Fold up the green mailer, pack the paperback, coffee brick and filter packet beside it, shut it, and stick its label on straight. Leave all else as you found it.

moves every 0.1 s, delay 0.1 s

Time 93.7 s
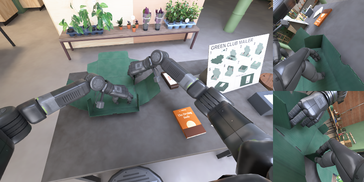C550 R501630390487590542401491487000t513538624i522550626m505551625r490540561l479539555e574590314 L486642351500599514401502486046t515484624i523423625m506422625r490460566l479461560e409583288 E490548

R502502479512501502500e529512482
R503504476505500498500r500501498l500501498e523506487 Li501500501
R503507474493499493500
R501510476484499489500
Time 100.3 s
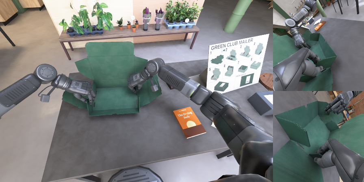C550 R504639371504597524401507490000t515536624i523548625m505548624r490543554l478542550e580592311 L445627342509600503401509491000t516462624i524448626m506449625r490460565l479461559e387576271 E490548

L500504507499500500500t503473487i496515493m498515492r500500497l501500498
L500507512498500500500l501499498
L499510516498500500500i497514494r500500497l501499498
Ri496483492m500490495 L500512518498500500500r500500497l500500498
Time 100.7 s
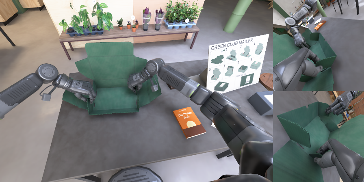C550 R504639372504597525401507490000t515536624i522548625m505548624r490543554l478542550e580592312 L445629344509600502401509491000t515461624i520449625m506449625r490460562l479460556e389577273 E490548

L499515518498500501500
Ri496483491m500492495 L499518516498500501500r500499497l500500498
Rm498495498 L498520514498500501500
R504509498505500501500 L499518509
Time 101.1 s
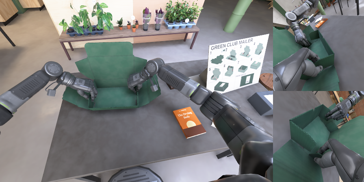C550 R504639372504597525401507490000t516536624i522548625m508548624r490543554l478542550e580592312 L445633351509600499401509491000t516461624i525450625m505449626r490460559l479460553e395578280 E490548

R505510495518500502500 L500512504499500500500m499516490r500499499l500499499
R505511491529499503500t504532485m498493496 L500507500
R504511490533498503500
R503510491527498502500t505531486i496482491m498491495 Lr500499499l500499499
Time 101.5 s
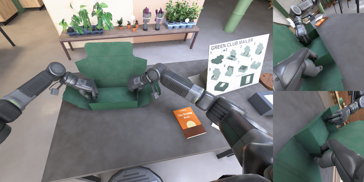C550 R504639371502589545401506492000t515537624i522549625m507549625r490543555l478542551e587596306 L445636353510599497401509490000t516461624i526450625m507449626r490459557l478459552e399580282 E490548

R503508494515498501500t506531486m499490494
hold
R502507498m499489493
R502507498m498492496
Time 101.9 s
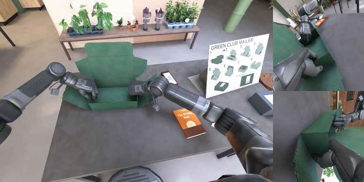C550 R504639370498575566401505491000t515537624i522549625m508549625r490543555l478542551e592600299 L444636353510599497401509490000t516461624i526450625m507449626r490458556l478458551e399580282 E490548

Lt502480492i496510496m498512493r500499500
R502507499500501498500 L499503498t501493498i498503499m499504498
R502507500502502499500 Lt500501500i500499500m499500500r500501500
R502508500503502499500t507531485m498492495 Li500499500m499499500r500501500
